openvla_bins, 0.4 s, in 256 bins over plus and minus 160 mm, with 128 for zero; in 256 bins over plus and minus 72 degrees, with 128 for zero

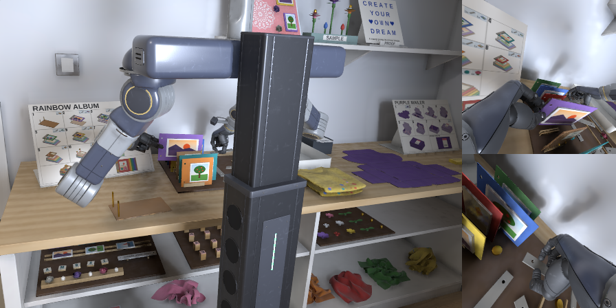R -54 -3 1643, -6 95 30, -56 -29 78, 9, tips 18 30 107, 18 62 108, 6 44 66, -9 41 58, -21 40 53. L -271 -32 1440, 81 35 48, 36 35 -87, 0, tips 15 -41 124, 25 -51 126, 5 -53 125, -9 -41 57, -21 -40 52. Base. Camera 556, 6 -95 -30

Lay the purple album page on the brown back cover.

123 104 48 129 109 122 0 127 128 128 128 128 128 128 128 128 127 129 127 128 128 128 93 98 92 121 128 125 0 128 128 128 128 128 128 128 128 128 128 126 127 128 127 127 128 128 128
